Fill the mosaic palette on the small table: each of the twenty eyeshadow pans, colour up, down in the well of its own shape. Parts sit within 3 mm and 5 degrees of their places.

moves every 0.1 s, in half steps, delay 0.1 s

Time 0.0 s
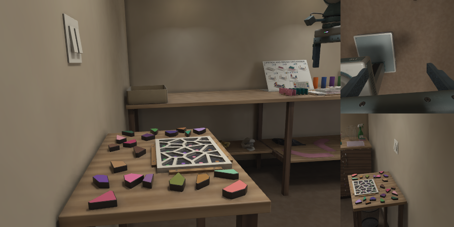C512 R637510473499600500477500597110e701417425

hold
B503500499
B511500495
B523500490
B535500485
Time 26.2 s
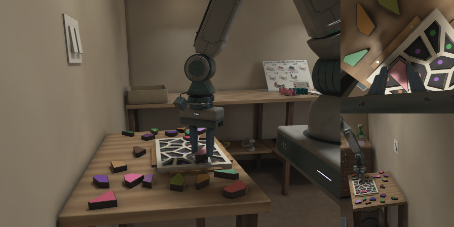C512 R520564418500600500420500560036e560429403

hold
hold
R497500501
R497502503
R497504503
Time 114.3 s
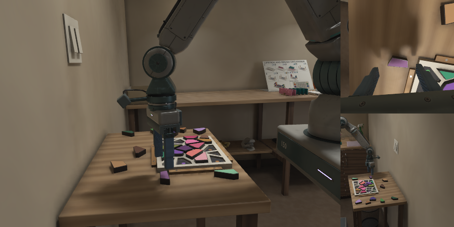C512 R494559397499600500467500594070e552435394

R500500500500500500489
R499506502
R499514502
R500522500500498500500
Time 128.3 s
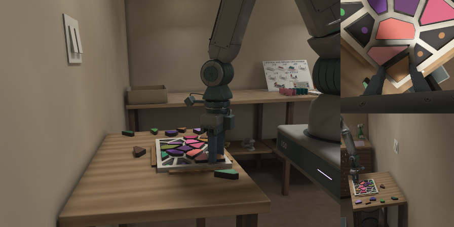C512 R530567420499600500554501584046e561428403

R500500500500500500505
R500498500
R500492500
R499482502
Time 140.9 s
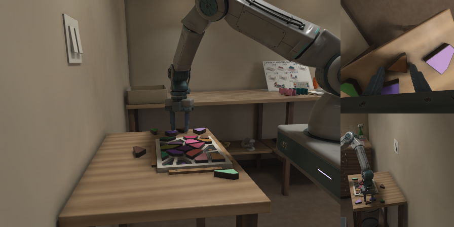C512 R508569506500600500594500465047e533459440

hold
hold
hold
R500494500
R500486500500500500504
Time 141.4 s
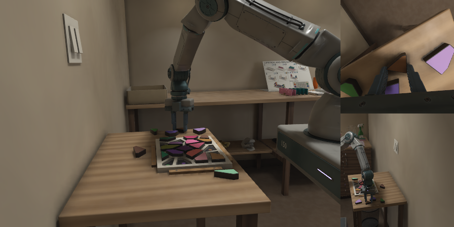C512 R508569506500600500594500465036e533459440

R501474498
R502462494500496500500
R507460483500486500500
R513466466500468500500
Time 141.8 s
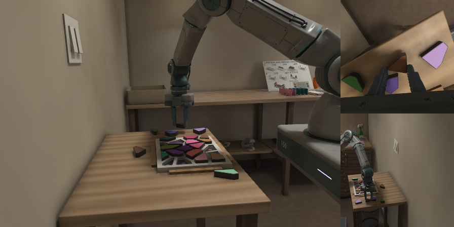C512 R509562504499600500595500469036e536454437

R523478442500448500500
R529490419500428500500
R533498404500416500500
R537500399500410500500
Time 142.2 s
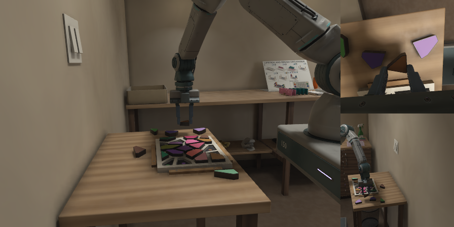C512 R513560491499600500599501510036e542445432

R539498395500406500500
R539498395500406500500
R538498397500408500500
R538500397500408500500
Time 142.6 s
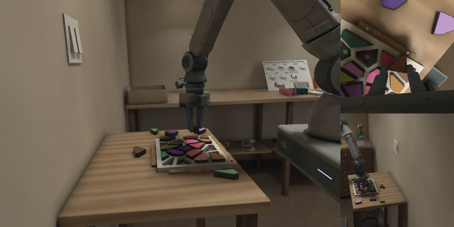C512 R522560468499600500570501571036e554433426

R539500395498406499500
R539498395498406499500
R536500402500412500500
R532504414500422500500
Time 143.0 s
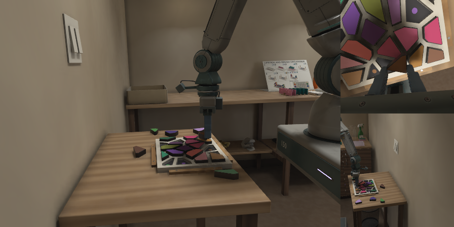C512 R529560446499600500508500600036e565426421

R524512432500440500500
R516522455500460500500
R509524476500478500500
R504520491
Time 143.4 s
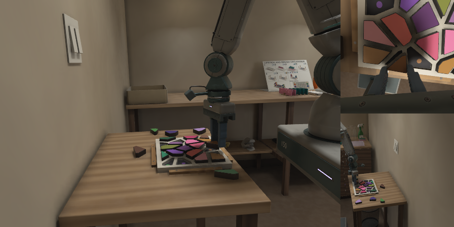C512 R534563433499600500468500595036e568424418

R501512498
hold
hold
hold
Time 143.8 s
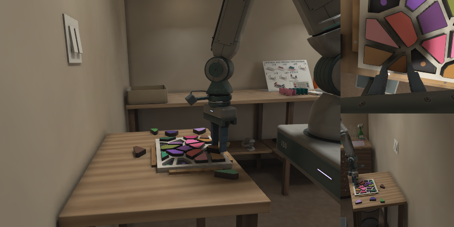C512 R534565432499600500467500594036e565426419

hold
R501500503500496500500
R503502503500494500500
hold
R500504500
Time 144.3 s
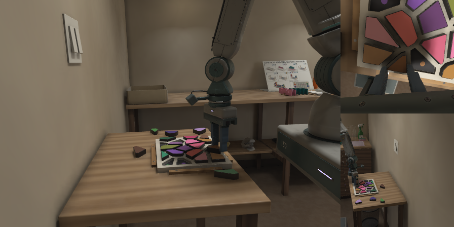C512 R535565433499600500464500593036e565426419

R500506500
R500508500
R500508500
R500508500
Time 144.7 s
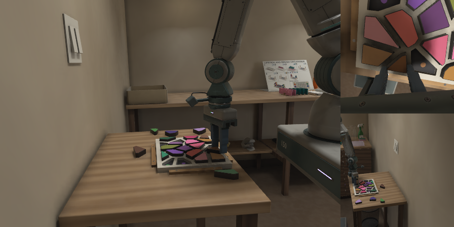C512 R534567433499600500464500593036e564426420

R500508500
R500508500
hold
R500500500
hold
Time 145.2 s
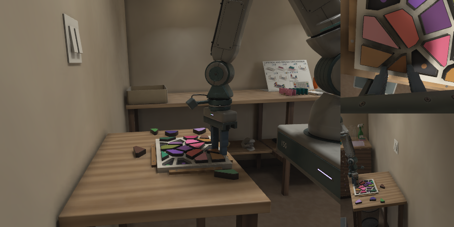C512 R534568433499600500464499593036e563427420

hold
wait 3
R500500500500500500510
hold
R500498500
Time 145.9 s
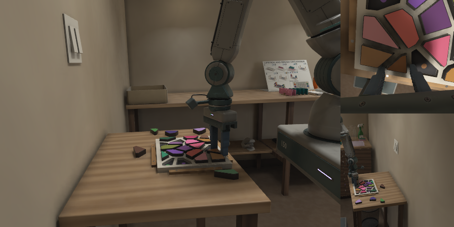C512 R534568433499600500464499593046e563427420

R500490500
R501478498
R501466492500502500492
R502460479501506498500
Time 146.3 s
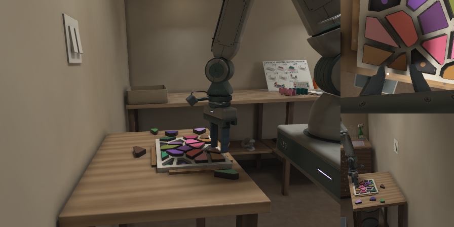C512 R535565433499600500465500594046e565426419

R501466458501512498500
R501478432501518496500
R500490408502524494500
R499498397501528492500
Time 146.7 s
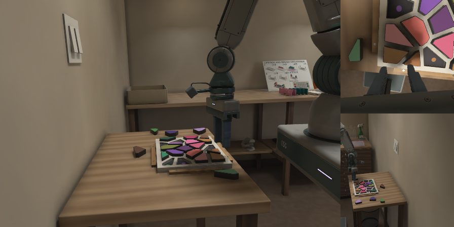C512 R535559421501600501475500597038e572422412

R502504402500526494500
R502506417500522496500
R502504441499516497500
R500502466499510497500
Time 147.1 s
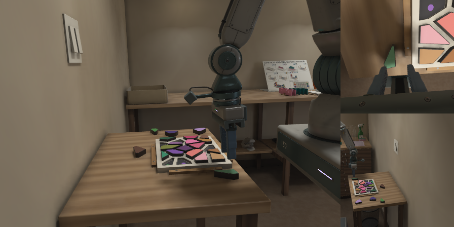C512 R535559402505600501492500600038e572423401

R501502486
hold
R500500500
hold
R499502502
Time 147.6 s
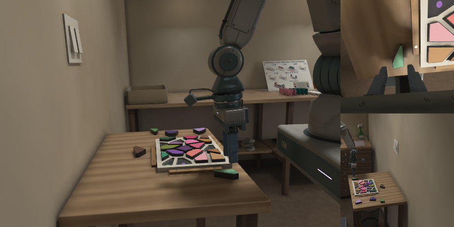C512 R535560399506600500495500600038e571423399

R500510500
R500518500
R500526500
R502530501
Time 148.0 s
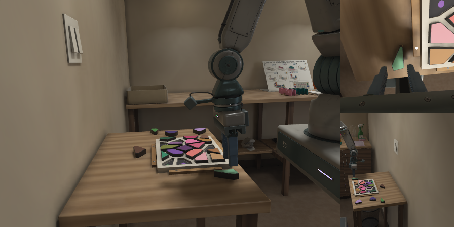C512 R535562399506600500495500600038e569424399

R502530501
R502526501
R502520501
R502512501
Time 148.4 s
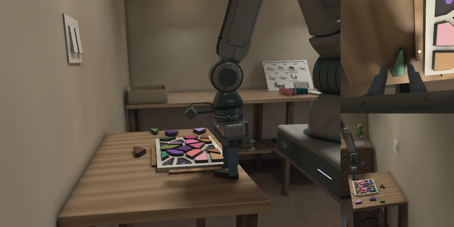C512 R535569399506600500495500600038e562428398

R500506500
hold
hold
R500498500500500500481
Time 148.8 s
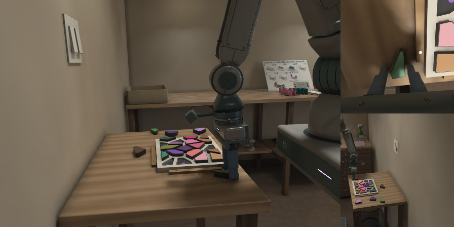C512 R535570399506600500495500600038e561429398

hold
hold
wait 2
R500494500
R500486500
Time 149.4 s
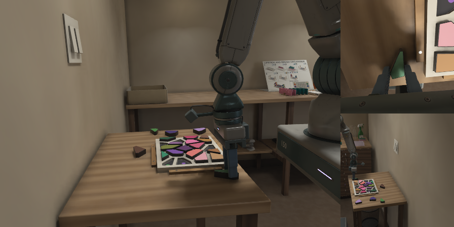C512 R535569399506600500495500600027e561429398

R499470502
R497458503500504500500
R487458506500518500500
R474466511500532500500
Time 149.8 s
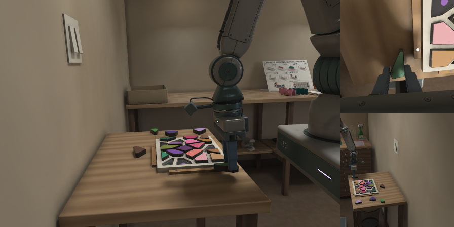C512 R535562400506600500498500600027e569424399

R459480516500550500500
R446492524500570500500
R438498527500580500500
R433500530500584500500
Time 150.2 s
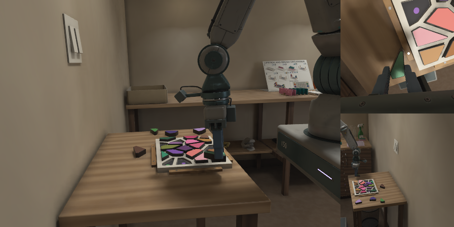C512 R525559404506600497539500592027e566426399

R433500530500584500500
R433500530499586502500
R433500530499586502500
R433500530500584500500
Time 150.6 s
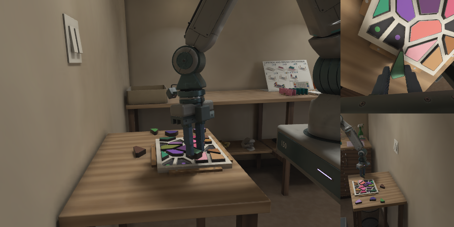C512 R512559409503600494582501557027e560429397

R436504527500578500500
R446506524500570500500e466530478
R460514519502554501500
R474524511501534503500
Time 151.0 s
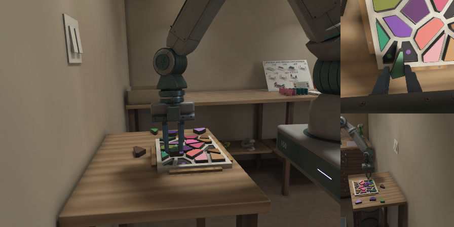C512 R499559415500600493600500502027e552436394

R486524508499516502500
R494518504500506500500
hold
R501504498
